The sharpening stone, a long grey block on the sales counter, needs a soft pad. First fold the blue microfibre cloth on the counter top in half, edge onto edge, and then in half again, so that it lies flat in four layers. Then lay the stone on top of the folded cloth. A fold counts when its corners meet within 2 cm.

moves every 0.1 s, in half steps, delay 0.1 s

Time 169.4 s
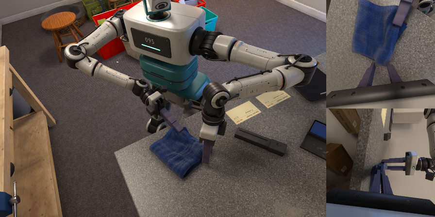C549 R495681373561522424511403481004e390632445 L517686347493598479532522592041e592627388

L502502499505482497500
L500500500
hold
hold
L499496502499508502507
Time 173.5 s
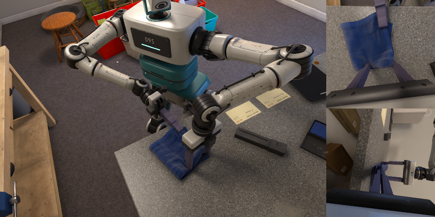C549 R495681373561522424511403481004e390632445 L508686345493600494578510562079e581612380

hold
hold
L499502498500496500503
L499502496500494500506
L499502496
L499502496500496500500
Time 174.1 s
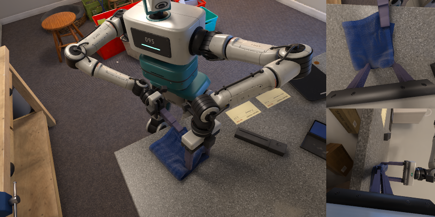C549 R495681373561522424511403481004e390632445 L508686345493600494576509564080e581611380

L499498496503496495500
L499496498509498490506
L499496502509500490500
L503496503506500491507
L507498504506500493500
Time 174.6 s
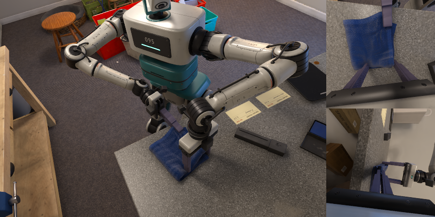C549 R495681373561522424511403480004e390632445 L508685344499600499575502566091e576607378

L507500506505500495506
L505500505503500497500
L505498503503500497500
hold
hold
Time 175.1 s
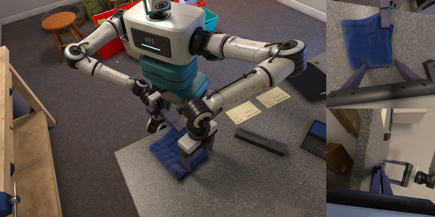C549 R495681373561522424511403481004e390632445 L509685345503600503575496566104e573605377

hold
L502506501492502506500
L500510500486502515494
L499508498488502515500
L497506497494502509488
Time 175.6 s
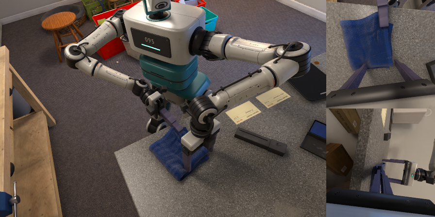C549 R495681373561522424511403481004e390632445 L509686345496600496576506565104e578609379

R501498498 L493504496497500503500
R501496498 L495500495501498498497
R501494498 L499496496509500490500
R501492498 L499492498515502481496
R503492497 L497490495519504476500
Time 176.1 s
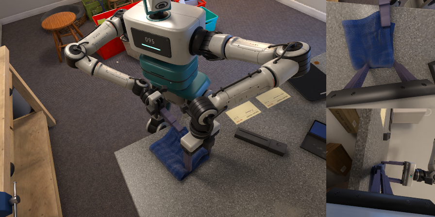C549 R495680373561522424511403481004e390631444 L508686344498600498577502564085e578609379

R505496497 L497490495519506476493
R505498497 L496492493515510481500
R505498497 L496496493509512488495
R504500499 L496502493500510500500
L497506495493508511500
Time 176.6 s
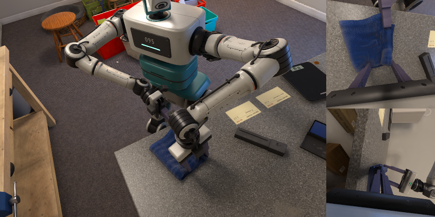C549 R496679372561522424511403480004e391630444 L507683342515598511580481557073e560600372

L501510498486504521500
R502500501 L501512498480500528500
L500512500480500528500
L500510500486500523500
L498506499493500513500
